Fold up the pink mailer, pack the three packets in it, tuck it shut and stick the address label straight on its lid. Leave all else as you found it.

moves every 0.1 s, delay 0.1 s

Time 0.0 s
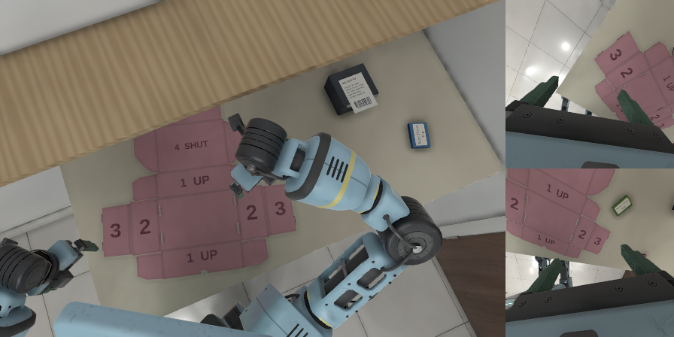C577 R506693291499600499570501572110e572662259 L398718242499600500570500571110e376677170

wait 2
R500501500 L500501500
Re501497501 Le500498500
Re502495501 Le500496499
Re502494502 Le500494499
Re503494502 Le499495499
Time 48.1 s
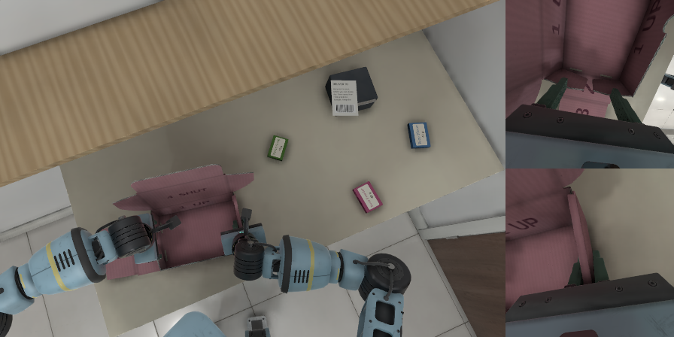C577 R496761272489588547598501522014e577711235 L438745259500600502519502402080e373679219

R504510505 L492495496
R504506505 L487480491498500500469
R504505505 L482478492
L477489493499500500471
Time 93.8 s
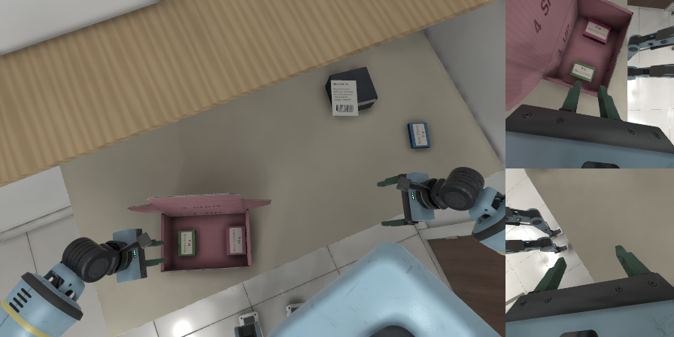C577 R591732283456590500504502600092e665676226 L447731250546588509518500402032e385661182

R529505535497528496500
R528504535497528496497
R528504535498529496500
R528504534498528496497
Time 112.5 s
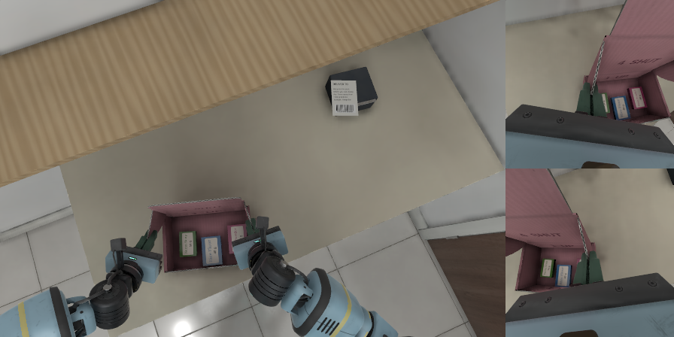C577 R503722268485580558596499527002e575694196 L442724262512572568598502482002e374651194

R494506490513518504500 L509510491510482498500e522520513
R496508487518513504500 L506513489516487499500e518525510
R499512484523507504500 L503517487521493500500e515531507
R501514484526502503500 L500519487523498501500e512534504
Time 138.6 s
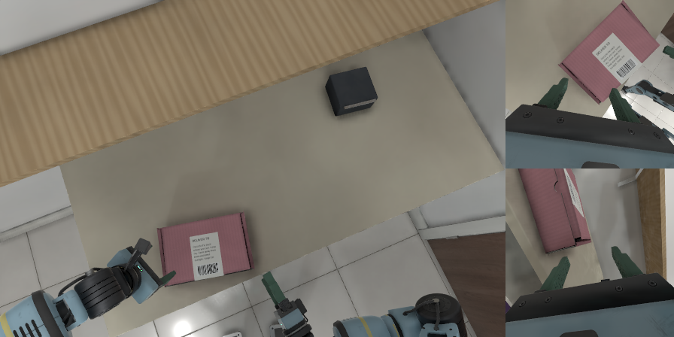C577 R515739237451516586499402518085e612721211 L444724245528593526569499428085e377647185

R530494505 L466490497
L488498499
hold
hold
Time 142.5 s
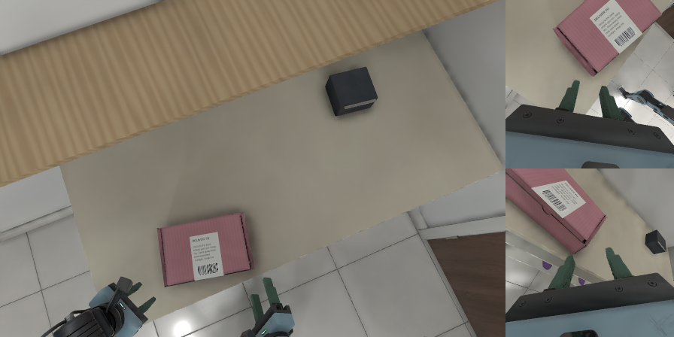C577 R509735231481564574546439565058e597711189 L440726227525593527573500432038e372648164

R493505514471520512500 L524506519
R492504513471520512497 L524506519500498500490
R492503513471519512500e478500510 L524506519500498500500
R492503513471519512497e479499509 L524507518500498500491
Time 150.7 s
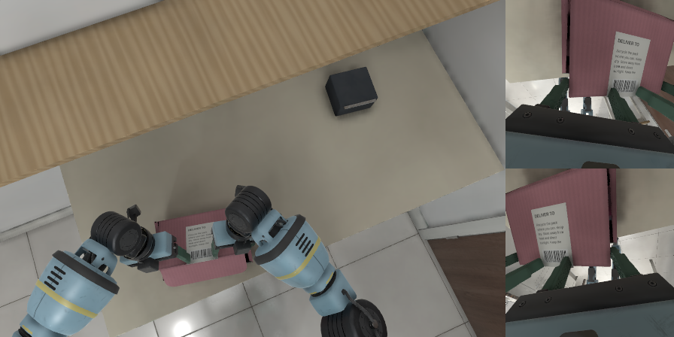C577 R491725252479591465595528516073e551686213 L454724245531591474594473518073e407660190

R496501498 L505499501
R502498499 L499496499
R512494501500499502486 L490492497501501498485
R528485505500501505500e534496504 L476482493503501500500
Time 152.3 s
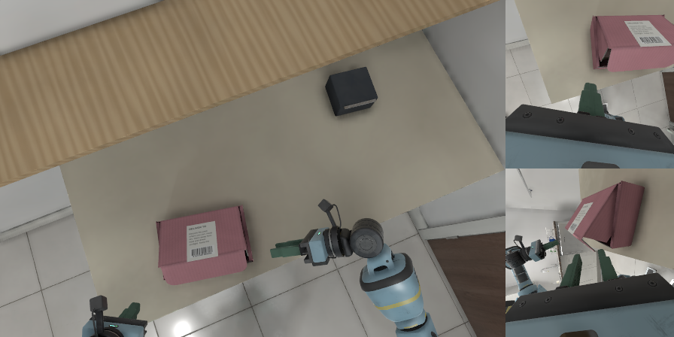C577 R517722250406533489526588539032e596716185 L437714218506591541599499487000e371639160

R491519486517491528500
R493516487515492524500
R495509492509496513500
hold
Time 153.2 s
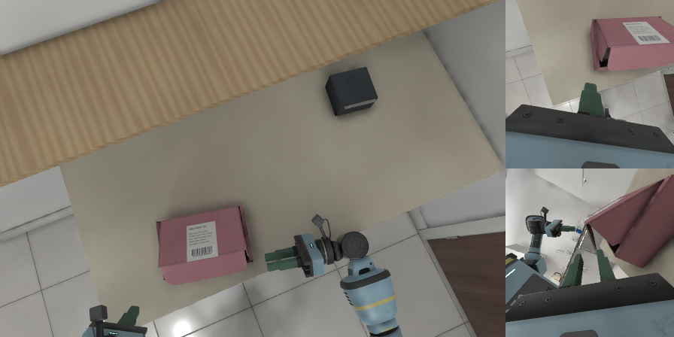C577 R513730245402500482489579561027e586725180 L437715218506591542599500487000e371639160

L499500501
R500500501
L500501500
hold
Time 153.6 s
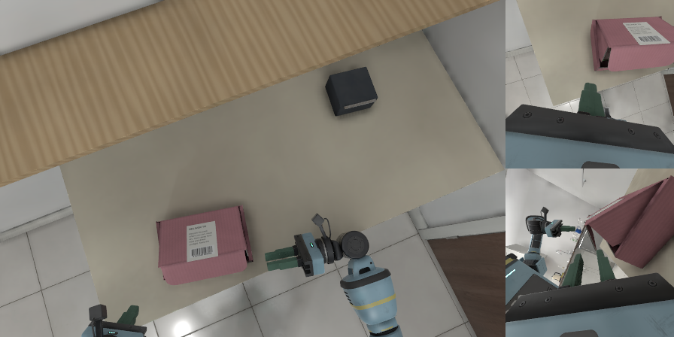C577 R513729245402500482489579561027e586725180 L437715218506591542599500487000e371639160

R499500500500500500494 L500501501499500499500
R488503498507500501500 L502515512493496491500
R474506497514499503500 L506533525484492481500
R469506496513499503500 L507542533479490475500
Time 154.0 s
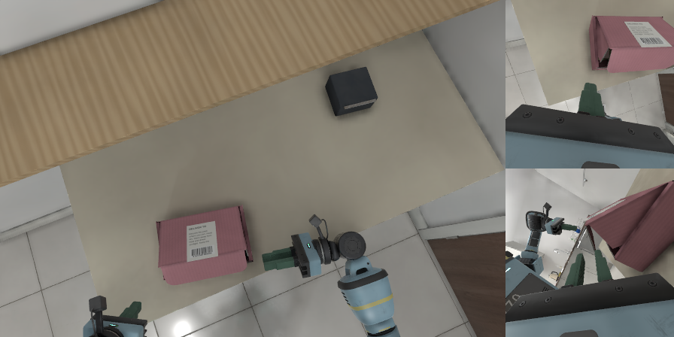C577 R508731244402500482487572568021e582727181 L438721223516594531599486494000e372644163

R473503496 L507542535479490474500
R478501495502500500500 L508538530483491478500e513542520
R479500495 L508535524487493482500e515539517
R485499497 L507530516493496489500
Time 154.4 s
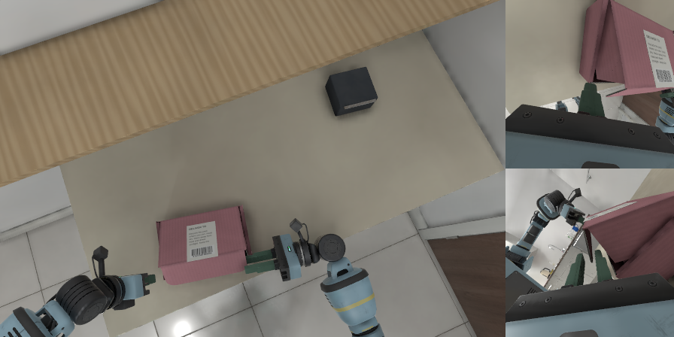C577 R498732243402500481486568572021e578728180 L441737235541591512590458513000e376658170

R494499499500500500480 L505527508
R499501500 L503518503
R500501501 L502506501500500500500
R500501501
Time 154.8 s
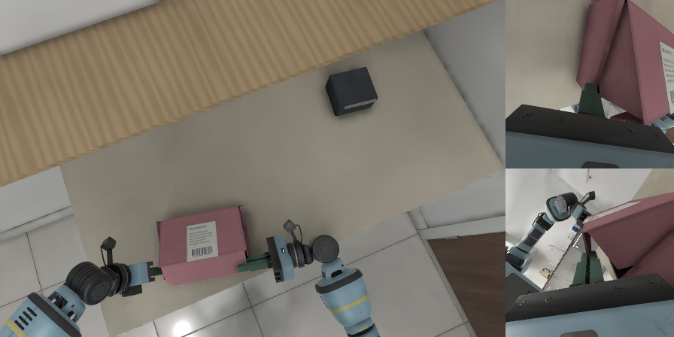C577 R495732243402500481486568572003e576728181 L442745239547588509587453516000e380668173

hold
hold
R500494500488500497500 L499503500
R500488499476501495500e511497502
R500486499472501494500
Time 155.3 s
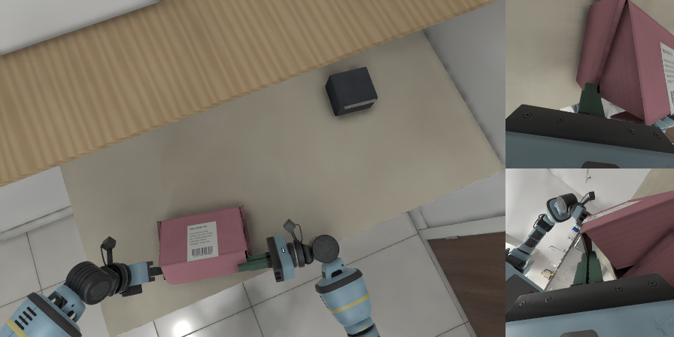C577 R496731243402500481487573567002e576728181 L443745239547588509586452516000e380669173

R500486499471500494500 L500504500
R500485501471500494500
R500484502470501493500
R499484504470501493500
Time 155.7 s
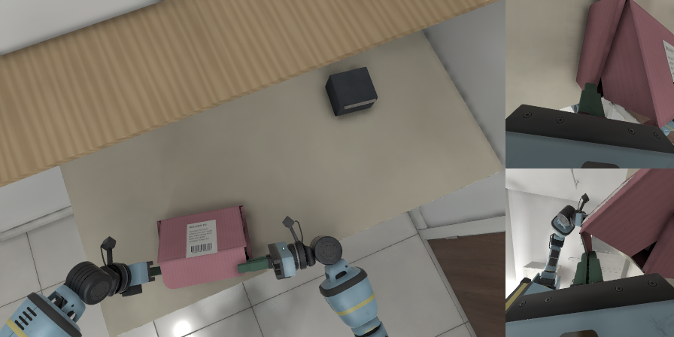C577 R496724242402499481493595531002e580726182 L443745239547588509586452516000e380669173

R499485505470501493500
R498486507471501493500e508489510
R498486509471501493500
R498487510471501493500
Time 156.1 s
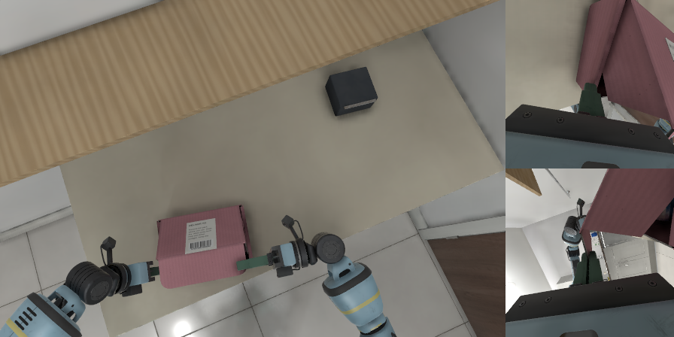C577 R495716244402499481503598482002e584721186 L443745239547588509586452517000e380669173

R497487511470501492500
R497488512470501492500
R497489513471501492500
R496490515470501492500
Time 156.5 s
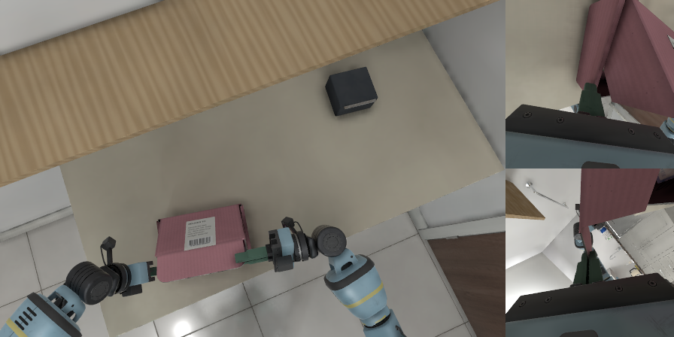C577 R495710247402499481509584446002e584718190 L443745239547588509586452517000e380669173

R496491515472501492500 L499501497500500502500
R497497510483501494500 L497488486501501507500
L497475474504503512500e490462492
R500501500 L509473477511507517500e499455498
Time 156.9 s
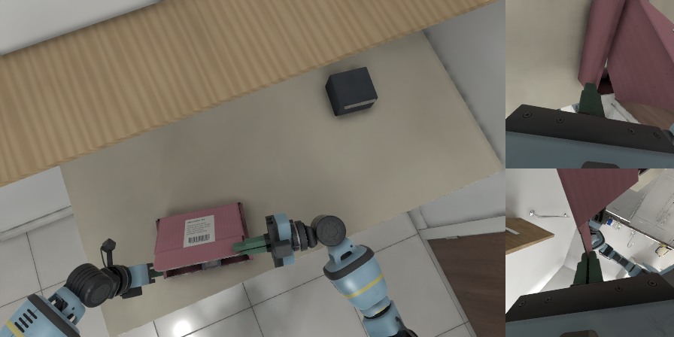C577 R494706252402498481515558420002e583713195 L442744237543590509588456516000e379666173

L522483484517510520500
L531489491519511520500
L534490495519511519500
L539493502517509516500
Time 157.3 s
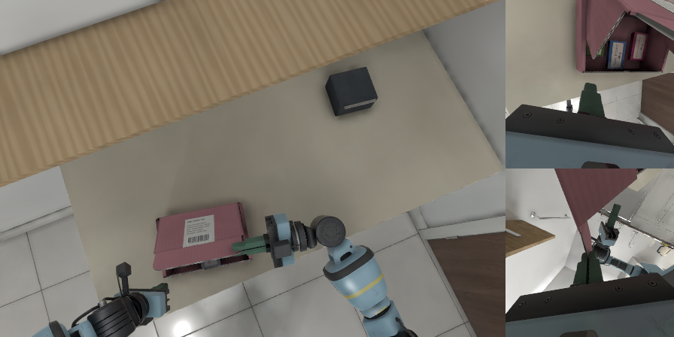C577 R494706252402498481514558420002e583713195 L450735229521594526598479497000e383649175

L545495510513507512500
L547500519507504507500e548502526
L546502526e547506522
L546504528e545509518
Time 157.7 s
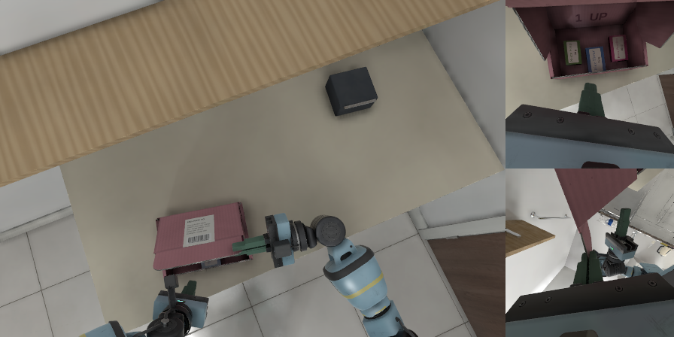C577 R494706252402499481515558420002e583713195 L468733232507590542599500484000e402646186

L542504525e541511514
L526502515
L509500505
hold
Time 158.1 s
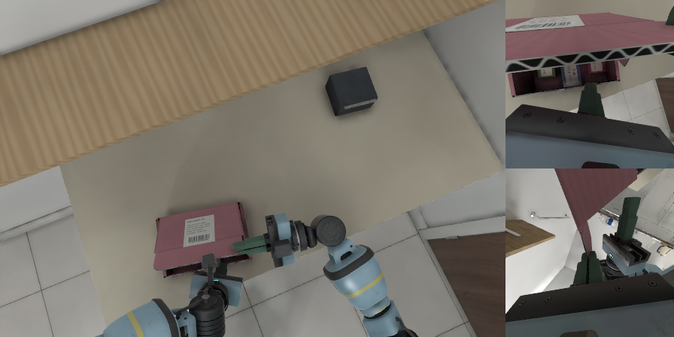C577 R494706252402498481515558420002e583713195 L484735242507590542599500484000e419650192

hold
hold
hold
R500502501
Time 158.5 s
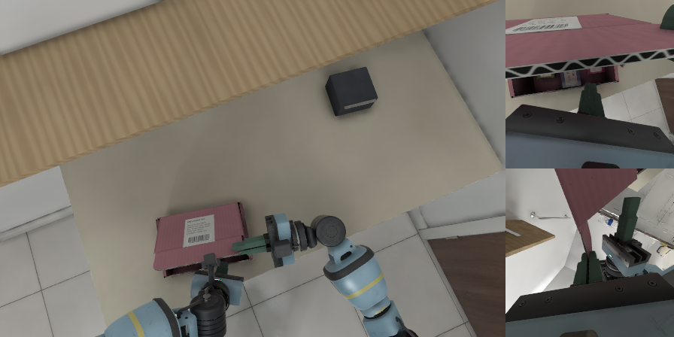C577 R494706252402499481515558420002e583713195 L484735242507590543599500484000e419650192

hold
hold
L502521514500498500500
L504540526500496500500
L505545526500496500500e522536505
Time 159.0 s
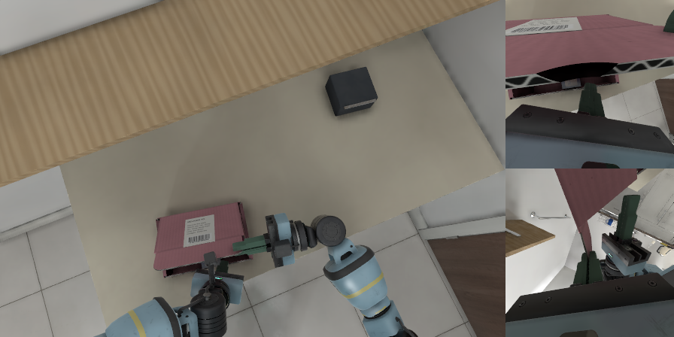C577 R494706252402499481515558420002e583713195 L485738245506590543599500485000e420652192

R500502501 L504537521501497499500e521529503
L503529515501497499500
L502523511
L501518507500499500500
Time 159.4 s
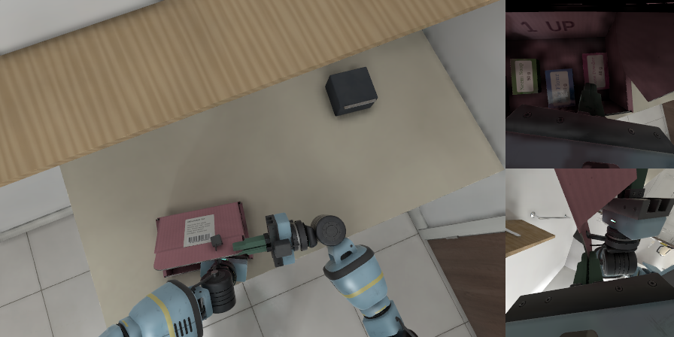C577 R494706252402498481515558420002e583713195 L487755255505590544600499491000e430668194

L500513505
L500507503
hold
hold
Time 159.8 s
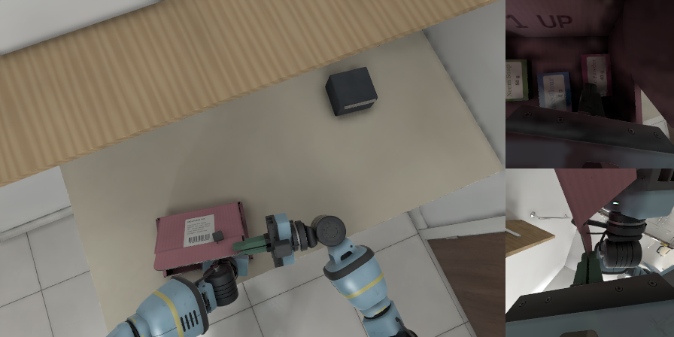C577 R494706252402499481515558420002e583713195 L487759256504590544600500491000e431671194

L495503500
L490503499
L486503498
L486502498
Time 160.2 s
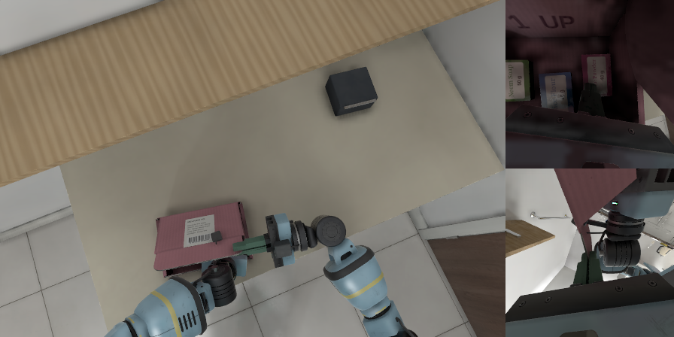C577 R494706252402499481515558420002e583713195 L486759256505590544600499491000e430671194

L486496495500495501500
L484490492499490501500e491486500
L479492492499485500500e490487500
L475499493499482500500
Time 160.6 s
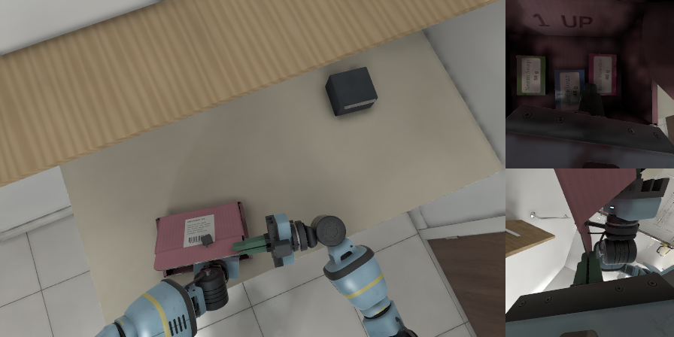C577 R494706252402499481515558420002e583713195 L480757254501590544600500498000e425668193

L481508497499486500500
L491510504500492500500
L496509508501497500500
L497503511502499501500
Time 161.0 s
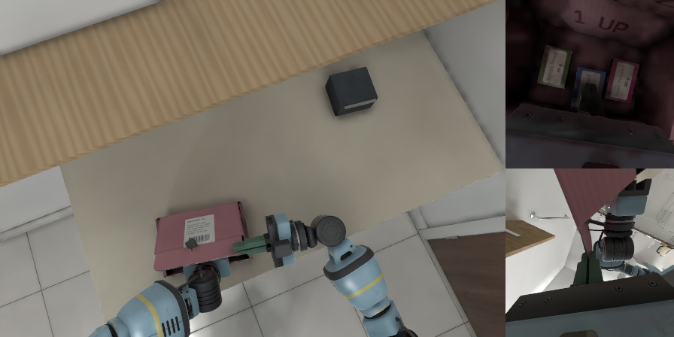C577 R494706252402499481515558420002e583713195 L472759253492590543598499519000e423669193

L497503512503500501500
L497501511503500501500
L499491502502500500500
L501478492502500500500e493480500
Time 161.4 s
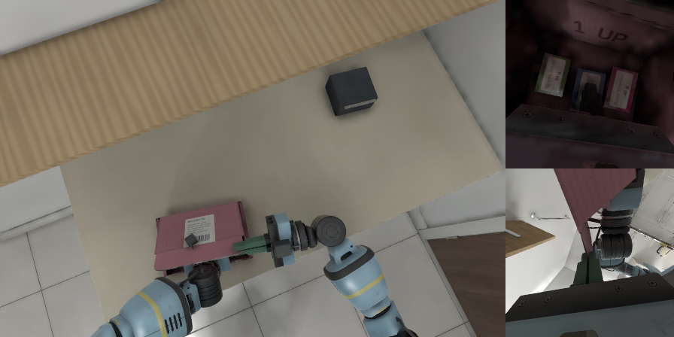C577 R494706252402499481515558420002e583713195 L471759257491588546598500519000e424670193

L502465482e488468499
L503459474e485465497
L503457471e484465495
L503458473e487466494
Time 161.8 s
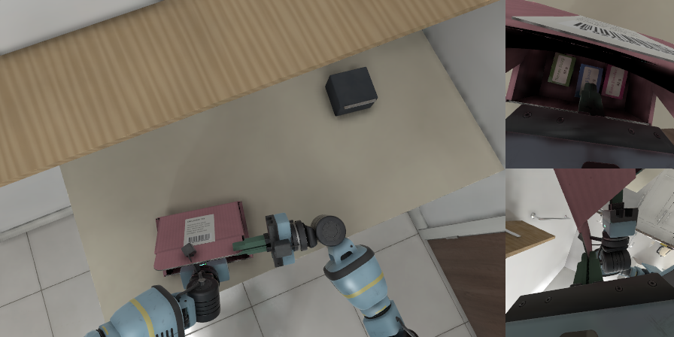C577 R494706252402499481515558420002e583713195 L472746250491588547598500519000e419658193

Re504497501 L501475483500500501500
L500491494
hold
hold
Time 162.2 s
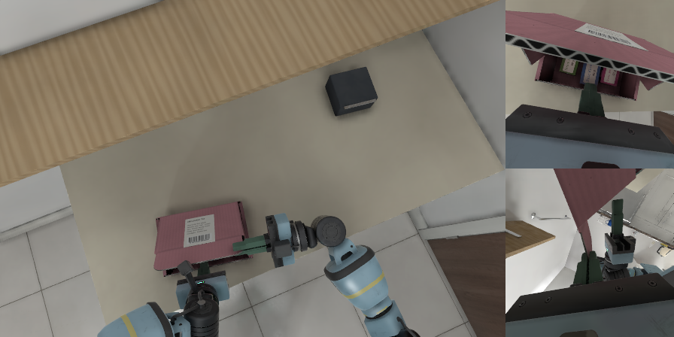C577 R494706252402499482515558420002e584713195 L472734243491587548598500519000e416649191

L490502492512500503510
L480503483525500506514
R500504497507500500500 L475503479532500506500
R502508493516500502500 L474503480534501506506e489532500
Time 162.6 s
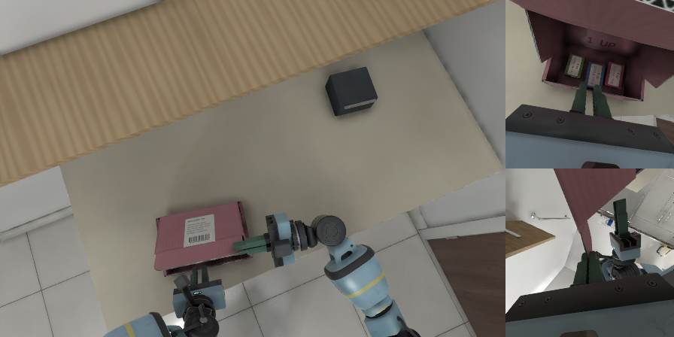C577 R494706253402499481515558420002e584713195 L468735239487577562598501519014e414649191

R502512490521500504500 L472504486535501506500e484551498
R502513490523500504500 L469505492535500507504e480562493
R502514490523500504500 L467507500533499507500e480560488
R502513491523500504500 L469507510529499506500e483549485
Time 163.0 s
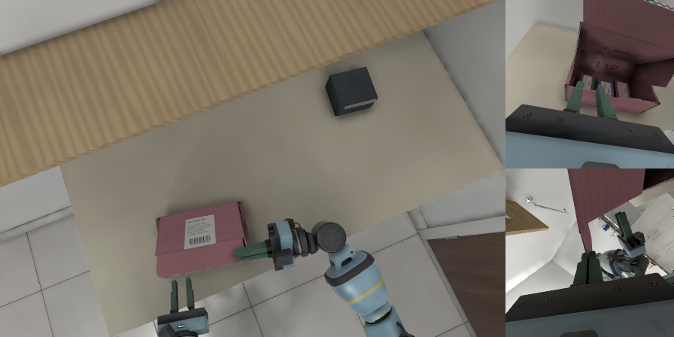C577 R495710249402499481511579439002e584717191 L456737233483536592598500518024e407668190

R502509494516500502500 L477506519518500505500e484533486
R501505497 L486505525507501503500e484520488
L491503529501502502500e485513489
R500501500500500499500 L492502530500502502476e487512489
